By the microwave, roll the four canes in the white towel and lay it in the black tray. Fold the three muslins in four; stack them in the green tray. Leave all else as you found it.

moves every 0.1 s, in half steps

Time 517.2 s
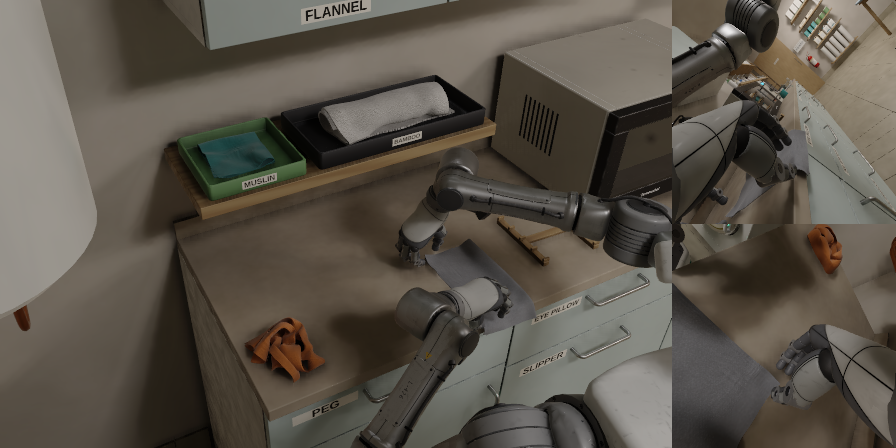C537 R548738539520589541417538458028t515529635i525573636m506573635r488574632e632683485 L574739490528585544422547459029t515472634i525427635m507427635r489426631e502752394

R487470487496502505500 L485478481497490497500
R489468488496500505500i500501500m500501500r500501500 L487478481497490497500t500501500m500499500r500499500
R494472492496500505500i500501500m500501500 L492482485499492497500
R496480492 L495488490501494498500
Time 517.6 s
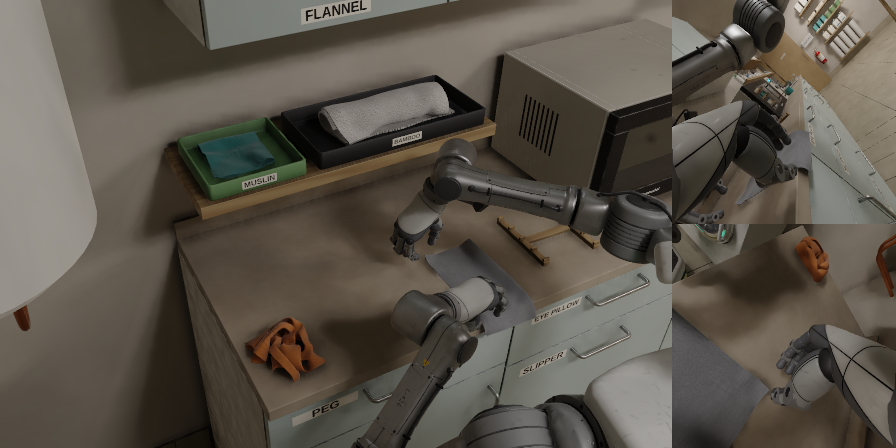C537 R545732537517591538416534458031t515527635i525574636m506574635r488575632e630681485 L571735486528585544426548454031t515473634i525426635m507426635r489425631e502752391

L499492496500496500500
hold
R503498499
hold
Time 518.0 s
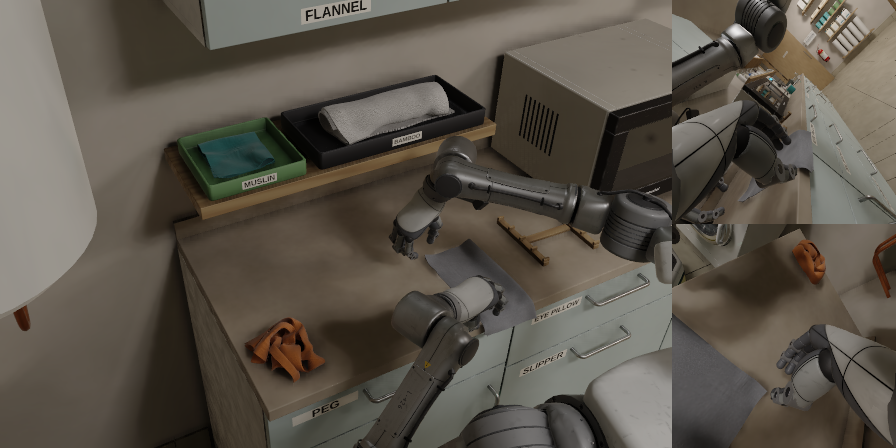C537 R545731537517591538416533458031t515527635i525575636m506575636r488575632e630680485 L570735486527585545427548452031t515473634i525426635m507426635r489425631e502753391

hold
hold
hold
R509494497497504501500t500499500i500501500m500501500r500501500 L498496499t500501500i500499500
R514488496497508503500i500500499 L492494499498498499500m500499500
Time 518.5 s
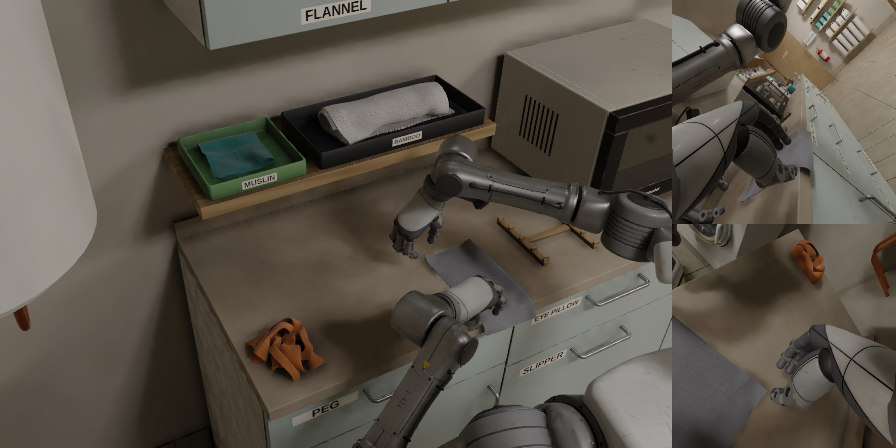C537 R546731536517591537415532459032t515527635i525575636m506575636r488575632e631680485 L570734486527585544427548452032t515473634i525425635m507425635r489425631e502753391

R523480495494512506500t500498500i500501500m500501500r500501500 L483490501499498497500
R532474493493516510500t500499500 L478486503499498497500
R538468491490522512500t500498500m500501500r500501500 L470482507499496496500
R543468491489526513500t500499500 L464480507497494495500t500501500r500499500
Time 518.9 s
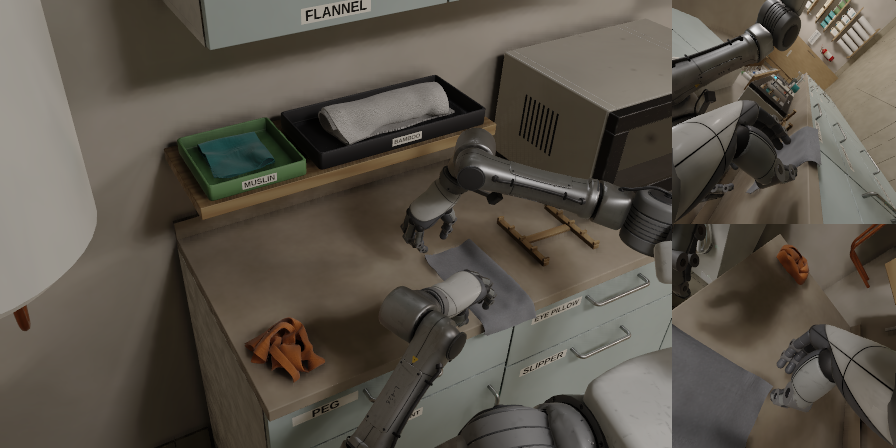C537 R552726535515594529408524469035t514525635i525576636m506576636r488576632e640681488 L564731487528585544429550450033t515474634i525425635m507425635r489425631e499750391

R544470487489528515500i500501500m500501500r500502500e571506514 L458480506497494495500
R545472485490528518500r500500499 L456476507497494495500
R545478483490528518500t500499500i500502500m500501500r500501500 L455476509497494495500e479484502
R542486482490528518500i500501500 L457476509497494495500i500499500m500499500r500499500e480484502
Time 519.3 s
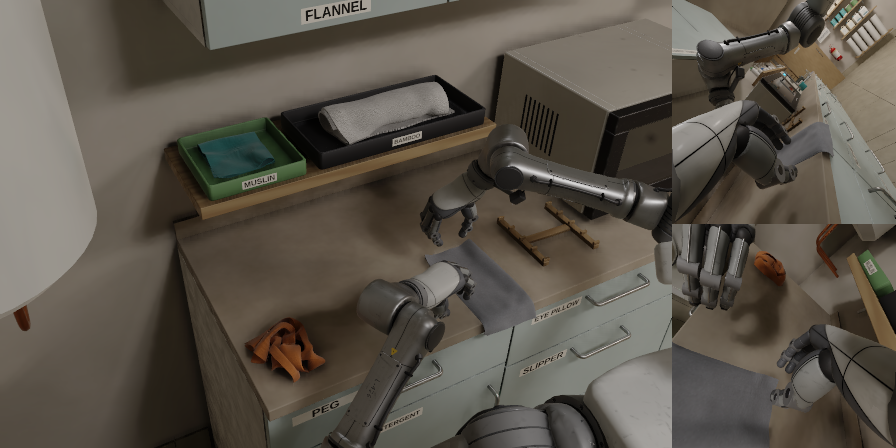C537 R559721532509597522402513485036t514525635i525577636m506577636r488577631e657683491 L556728488530585544433551446033t514474634i525425635m507425635r489424631e493747389

R540492479492526518500t500498500i500502500m500502500r500502500 L457478509497494497500e481484500
R539496477494526519500t500499500i500500499m500501500r501500500 L460480508499496497500t500501500
R539500470494526519500t500498500i500502500m500502500r500502500 L467482506499496497500
R542502467496528520500t500499500i500501500m500500499r500501500 L471484505499496497500
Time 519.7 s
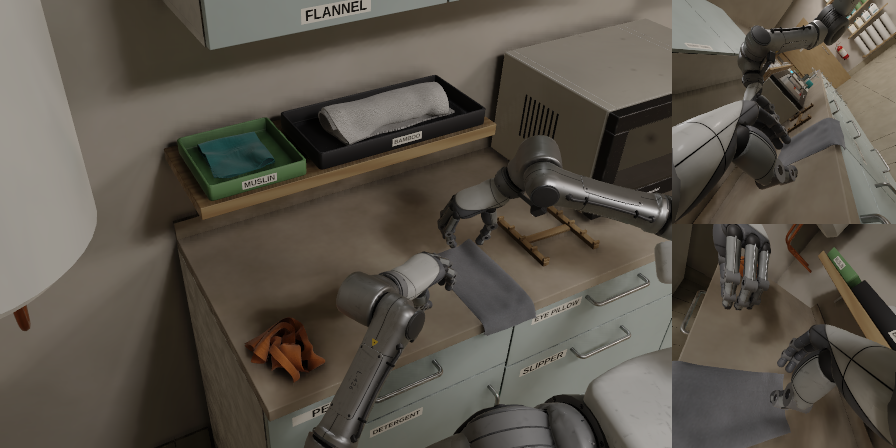C537 R567721527498599515400497506039t514523635i525579635m506579636r489579632e672690490 L546723491531585543437552443035t514475634i525424635m507424635r489423631e489744389

R543502463498528520500t500498500i500502501m500502500r500502500 L480488502499496497500
R544500462498528520500t500499500m500501500 L489492501
R543502457500528521500t500498500i500502500m500502501r500502500 L496496499
R541504457501530523500t500499500i500500499m500501500r500501500 L500496500500500500500
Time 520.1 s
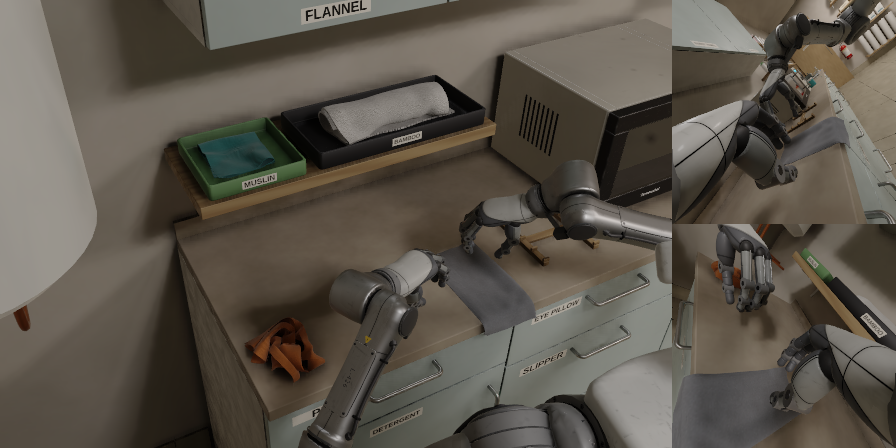C537 R576721519486598517406482527043t514522635i525580636m506580636r489581632e687701485 L544722491531585543438553442035t514475634i525424635m507424635r489423631e488742388

R537504455501528523500t500498500i500502500m500502500r500502500
R536504455503528522500t500499500i500500499m500500499r500500499
R531504455506528521500t500498500i500502500m500502500r500502500
R529506457506526521500t500499500i500501500m500501500r500501500
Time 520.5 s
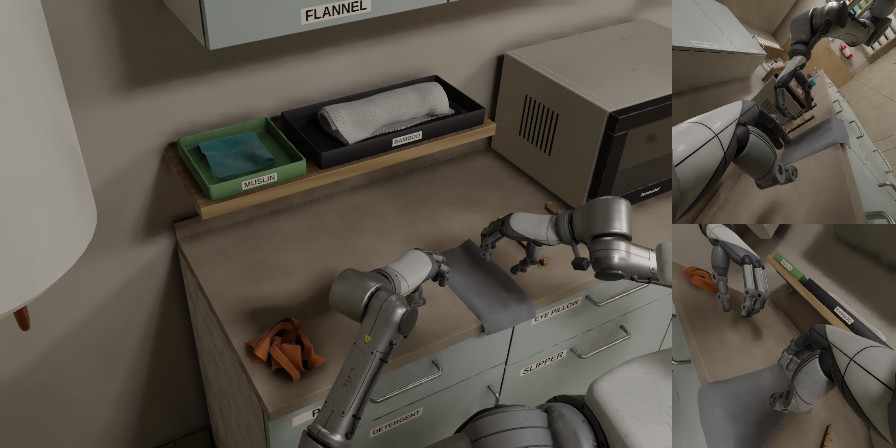C537 R582721510474594523417466545045t514520634i525581635m506581635r489582631e696715476 L544722491531585543438553442035t514475634i525424635m507424635r489423631e488742389

R525508455508526520500t500498499i500502500m500502500r500502500
R523512455508526520500t500499500i500501500
R522516452510526520500t500498500i500502500m500502500r500502500
R524520451512526521500
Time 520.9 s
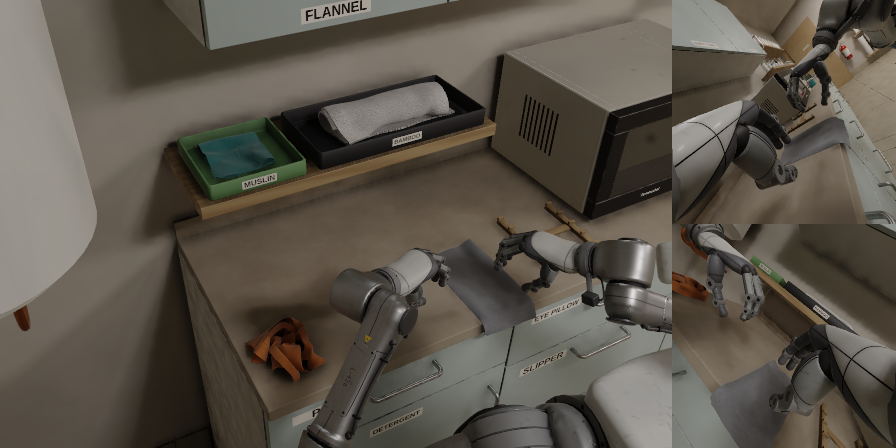C537 R587723501465587535433451556049t513518634i525583635m506583635r489584631e698732464 L544722491531585543438553442035t514475634i525424635m507424635r489423631e488742389

R522524450513526519500t500498500i500502500m500502500r500502500
R522528452513524517500
R518530457516522516500t500498500i500501500e491576405
R514532464518522516500i500501500m500501500r500501500e492568401
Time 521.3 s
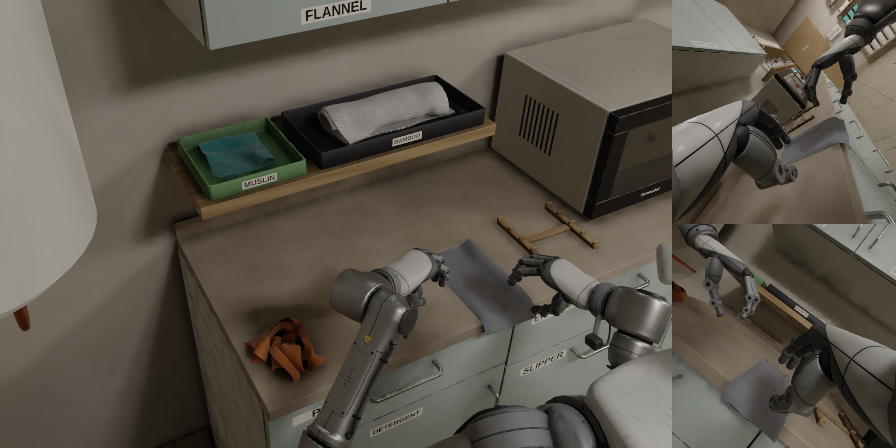C537 R592728493461578550451437560052t513517634i525585635m506585635r489585631e697750445 L544722491531585543438553442035t514475634i525424635m507424635r489423631e488742389

R509534473519520514500i500501500m500501500r500501500
R506534481519518512500t500499500m500501500
R502536488519516512500r500501500 L501500498
R497540495520514511500
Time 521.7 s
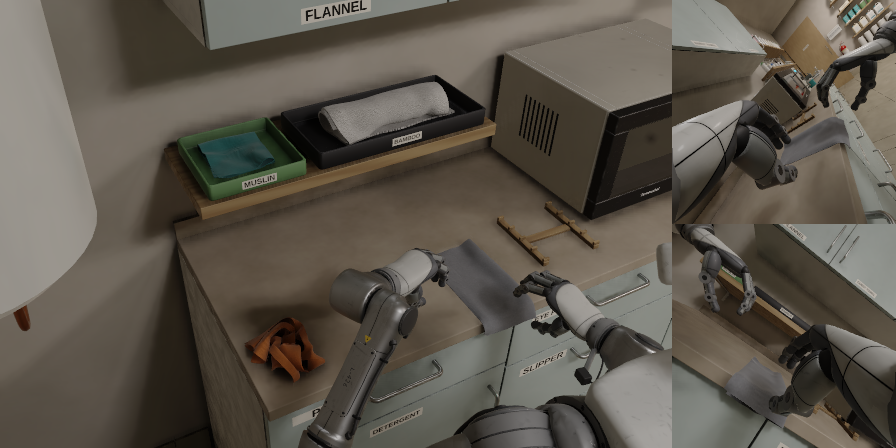C537 R593734490461568563465426557054t513516634i525586635m507586635r488586631e695761424 L544722491531585543438553442035t514475634i525424635m507424635r489423631e488742389

R496542501520512511500
R493544502522510511500
R493542502522508511500e485518436
R494540504520506509500
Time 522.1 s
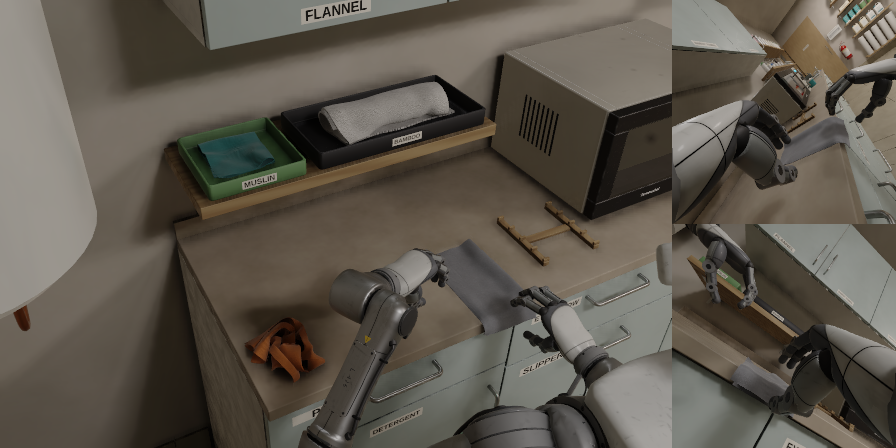C537 R592741491462554575475416548054t513516634i525586635m507586635r488587631e692766408 L544722491531585543438553442035t514475634i525424635m507424635r489423631e488742389

R496534507518502508500
R495530509518500508500
R494522511514498509500
R493514515512498508500
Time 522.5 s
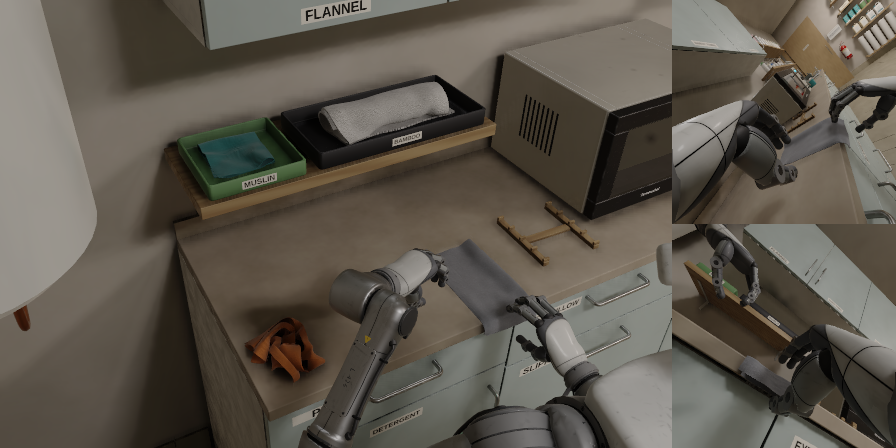C537 R590748493459541582481409537054t513516634i525586635m507586635r488587631e692767406 L544722491531585543438553442035t514475634i525424635m507424635r489423631e488742389

R492506518
R491502520504500501500
R491498522502500501500
R491498522502500501500
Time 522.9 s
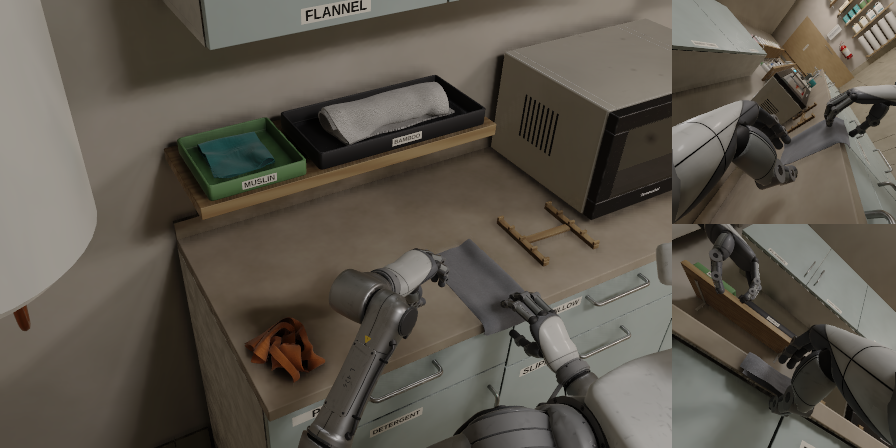C537 R588748498459538583483407534054t513516634i525586635m507586635r488587631e692766412 L544722491531585543438553442035t514475634i525424635m507424635r489423631e488742389

R492496518
R494498511
R497498503
R500498500
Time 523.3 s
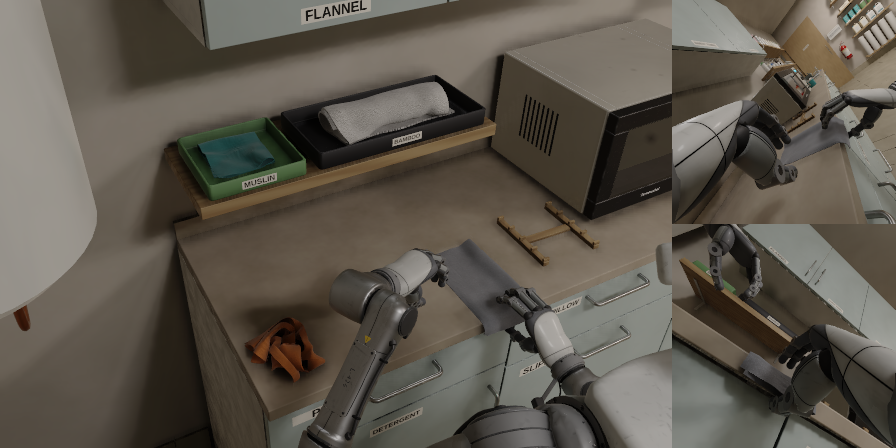C537 R586748500459538583483407533054t513516634i525586635m507586635r488587631e690766414 L544722491531585543438553442035t514475634i525424635m507424635r489423631e488742389

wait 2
R502500501502500501500
hold
R500500500502500501500
R500500500504500501500t500501500r500499500
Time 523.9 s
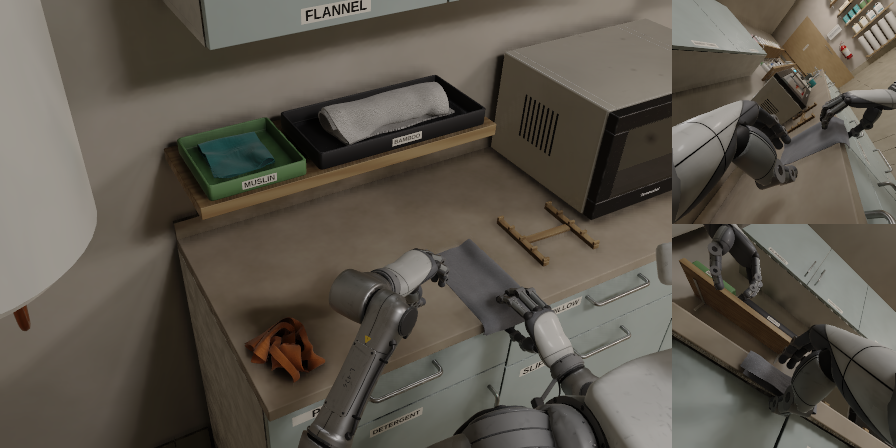C537 R586748501459537583483407533054t513516634i525586635m507586635r488587631e690765415 L544722491531585543438553442035t514475634i525424635m507424635r489423631e488742389

hold
R503496497501500503500i500499500m500499500
R504492493501500503500r500499500
R505490491t500502500i500498500m500498500r500498500
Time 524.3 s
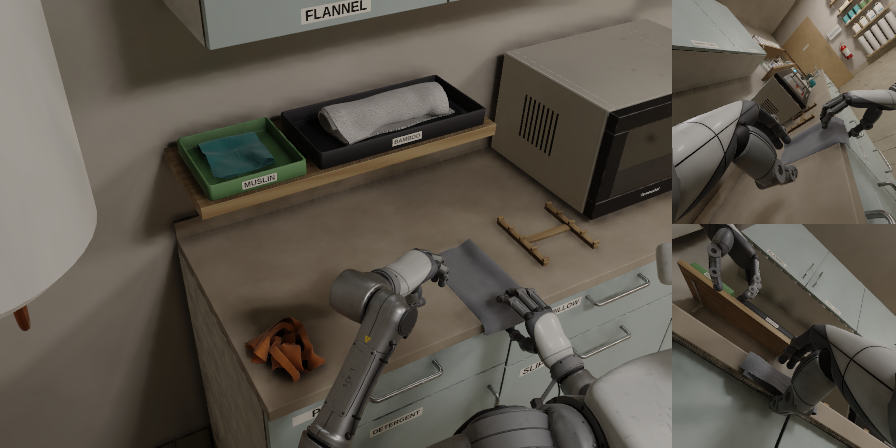C537 R586748501458535584484406531053t513516634i525585635m506585635r488586631e691765416 L544722491531585543438553442035t514475634i525424635m507424635r489423631e488742389

R505492491502500501500t500503500m500499500r500496500
R504494493t501508499i499496500m500498500r500494500
R506494494t500502500i500498500m500498500r500498500
R507494492t500504500i500497500r500497500
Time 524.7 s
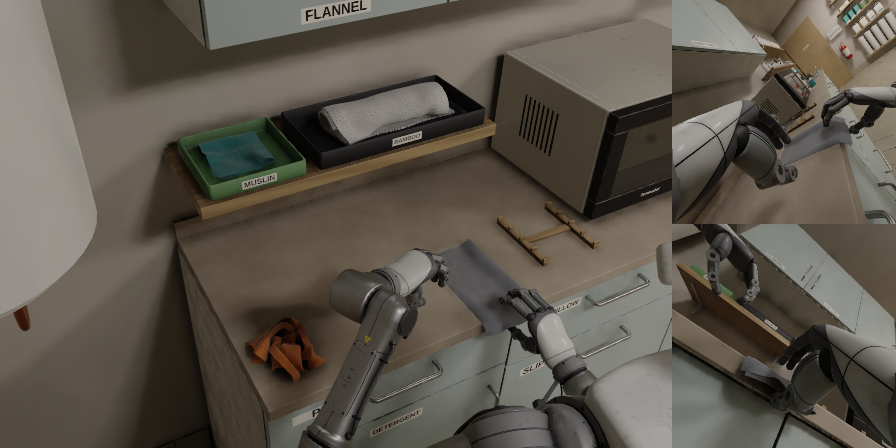C537 R587747499458534584484406530045t514522634i525582635m506583635r489581631e691765415 L544722491531585543438553442035t514475634i525424635m507424635r489423631e488742389

R505492491t500499500i500499500r500501500
R504492495t500501500i500497500m500496500r500498500
R503492497t500503500m500499500r500496500
R503494497498500499500t501509499i500496500m500498500
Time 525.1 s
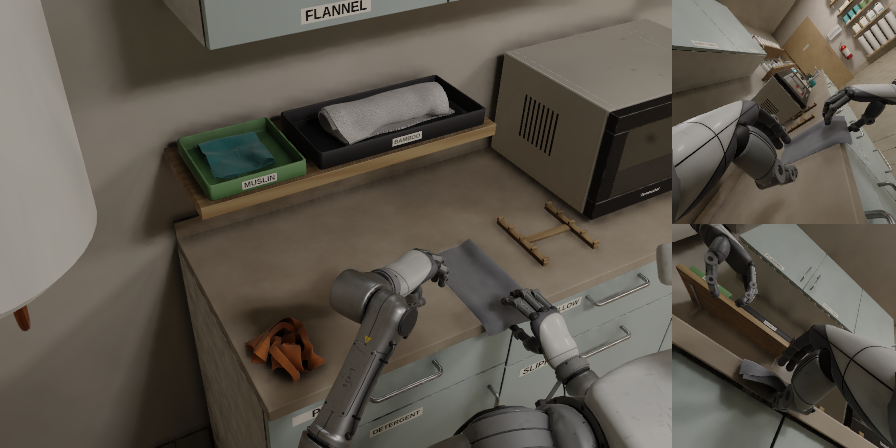C537 R588746498458534584484406530043t514522634i525580635m506581635r489580631e692765414 L544722491531585543438553442035t514475634i525424635m507424635r489423631e488742389

R503492497496500499500t500502500i500498500m500498500r500498500
R503492497t500502500i500496500m500495500r500498500
R503492497498500499500m500495500
R503496499498500499500t500501500i500499500m500501500r500496500
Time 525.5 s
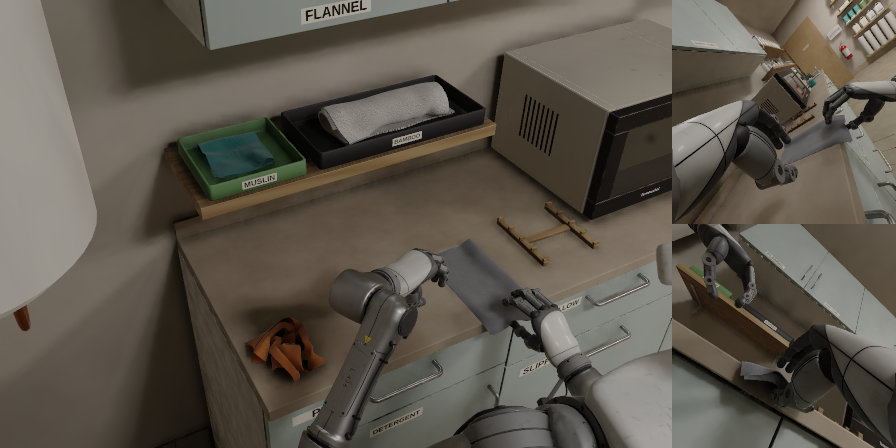C537 R588744498458536583483407532034t515526634i525575635m506576635r489576631e691766412 L544722491531585543438553442035t514475634i525424635m507424635r489423631e488742389

R503496499498500499500t501508498i500496499m500499499r500496500
Rt500501500i500499500m500499500r500499500
Rt500505499i500496500m500496500r500497500
Rt500509498i499495499m500496499
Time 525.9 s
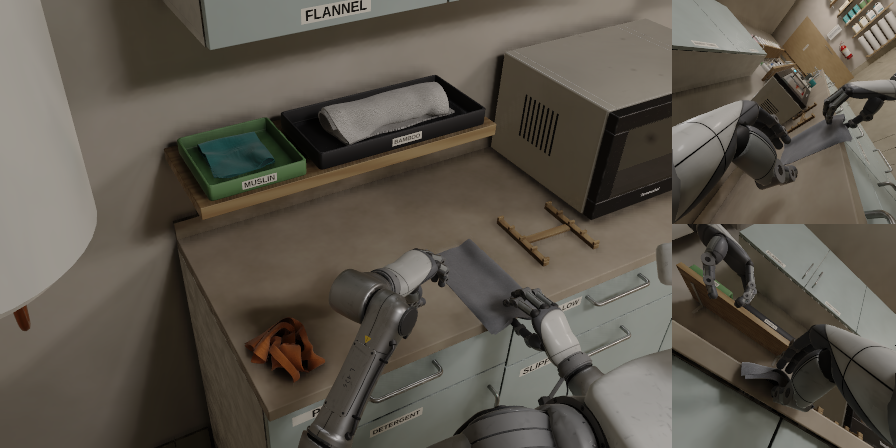C537 R588744498458537583483407533029t515530633i525573635m506576635r489573631e691766412 L544722491531585543438553442035t514475634i525424635m507424635r489423631e488742389

Rt499497500i500502500m500499500r500502500
Rt499494501r500504500
hold
hold
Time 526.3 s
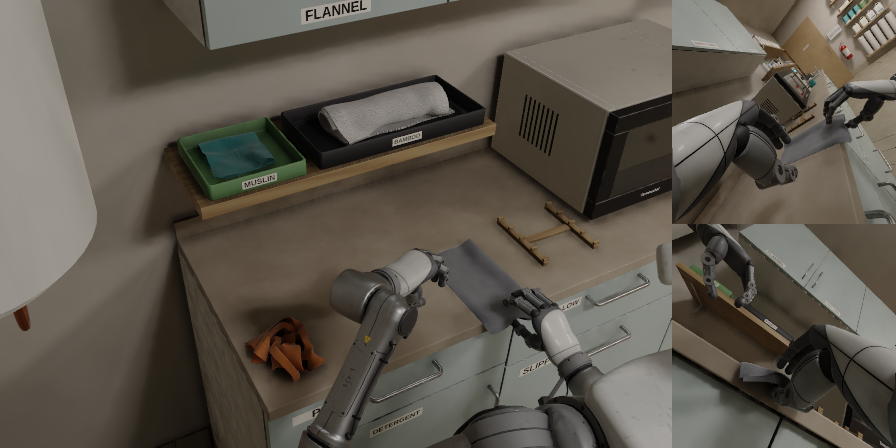C537 R588744498458537583483407533031t515527634i525575635m506574635r489575631e691766412 L544722491531585543438553442035t514475634i525424635m507424635r489423631e488742389

hold
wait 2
R504498495
R505496491
R506494489
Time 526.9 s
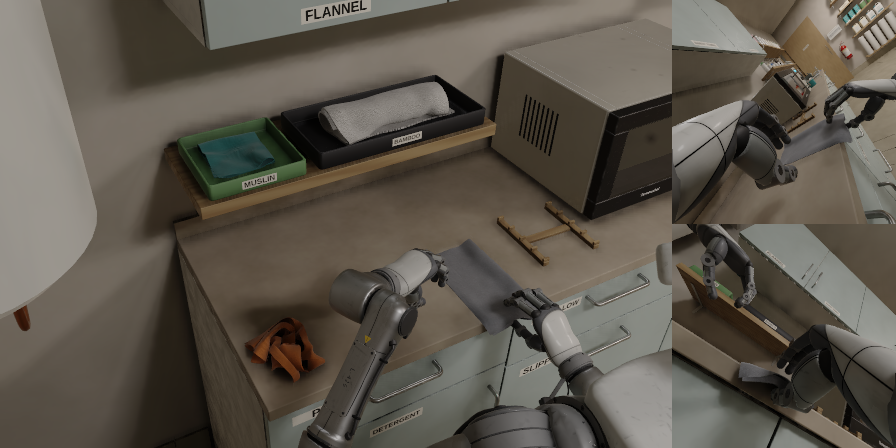C537 R589744497458537583483407533032t515527634i525575635m506574635r489575631e691766411 L544722491531585543438553442035t514475634i525424635m507424635r489423631e488742389

R505494491
R504494493t500501500i500499500
R504492495498500499500t500504500r500496500
R503490499t500501500i500500501r500499500
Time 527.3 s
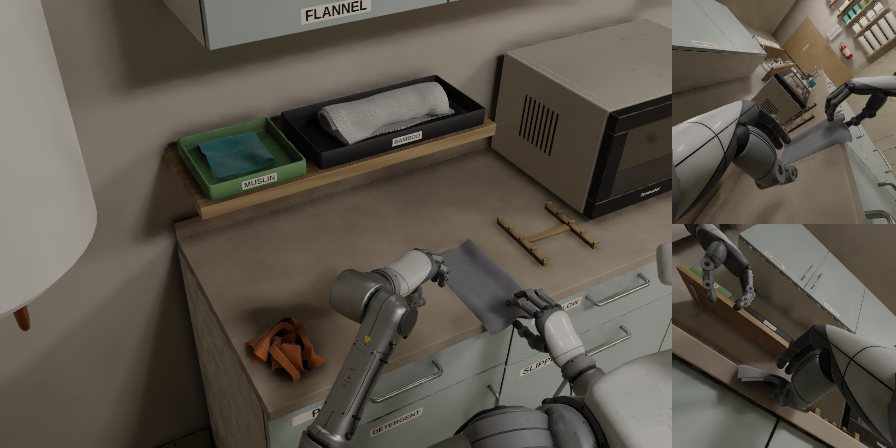C537 R589743496459538583483407534031t515527634i525574635m506574635r489575631e691766410 L544722491531585543438553442035t514475634i525424635m507424635r489423631e488742389

R500490500497500497500t500502500i500499500r500498500
R500490500495500496500t500506499i500496499m500498500r500496500
R499494502t500501500i500498499m500501500r500499500
R498496506496500499500t500504500i500497500m500499500r500497500
